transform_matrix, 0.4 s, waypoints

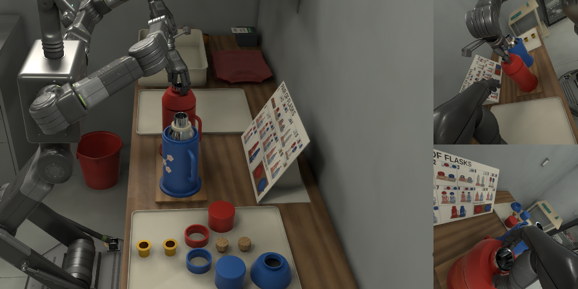R 397 121 297, 0 0 -100, 49 -87 0, 53, tips 15 12 124, 24 80 125, 6 80 125, -10 43 56, -22 42 51. L 325 406 371, 0 0 -100, -42 91 0, 96, tips 15 30 112, 21 -123 113, 4 -123 114, -12 -124 110, -29 -119 90. Base. Camera 341 -1527 1181, 10 82 -57, 99 -10 4
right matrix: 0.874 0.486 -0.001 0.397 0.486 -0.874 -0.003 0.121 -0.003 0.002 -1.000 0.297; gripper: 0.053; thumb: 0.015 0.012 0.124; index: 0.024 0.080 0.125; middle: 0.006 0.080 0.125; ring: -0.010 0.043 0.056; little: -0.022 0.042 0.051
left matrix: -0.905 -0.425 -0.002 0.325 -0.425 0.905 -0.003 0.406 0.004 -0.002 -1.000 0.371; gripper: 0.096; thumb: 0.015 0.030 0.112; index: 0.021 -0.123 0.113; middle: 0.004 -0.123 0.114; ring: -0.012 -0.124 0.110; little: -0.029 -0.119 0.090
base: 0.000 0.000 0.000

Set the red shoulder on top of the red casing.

right matrix: 0.417 0.909 0.001 0.398 0.909 -0.417 0.001 0.120 0.002 0.001 -1.000 0.298; gripper: 0.061; thumb: 0.014 0.006 0.124; index: 0.023 0.085 0.125; middle: 0.006 0.086 0.125; ring: -0.010 0.043 0.057; little: -0.021 0.042 0.051
left matrix: -0.907 -0.421 -0.002 0.325 -0.421 0.907 0.000 0.405 0.002 0.001 -1.000 0.371; thumb: 0.015 0.031 0.112; ring: -0.013 -0.124 0.111; little: -0.029 -0.120 0.089
